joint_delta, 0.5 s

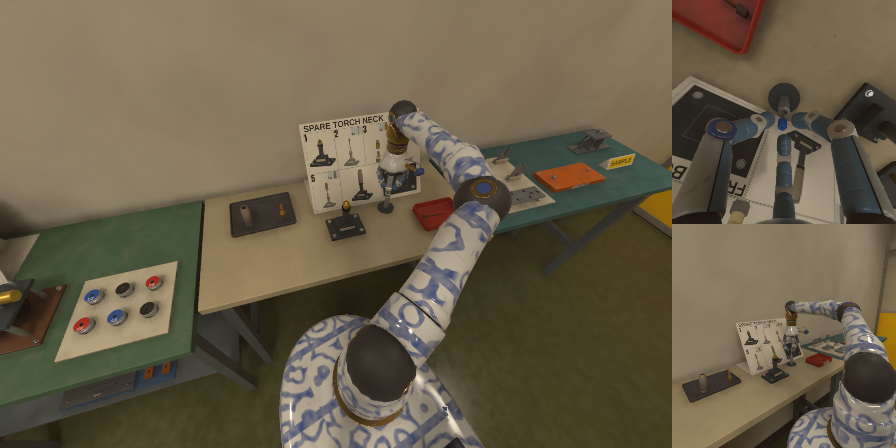R joints 76 69 82 71 -68 90 -80, 489 -366 98, -1 -1 -100, 27 96 -1, 23, tips 0 -20 146, 16 9 146, -17 10 146. Torso joints 477. Base. Camera 7 113 678, 56 -32 -76, -49 -87 0

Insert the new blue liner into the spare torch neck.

R501502497503498495500491t500505500i497499501m505497501 B500500500
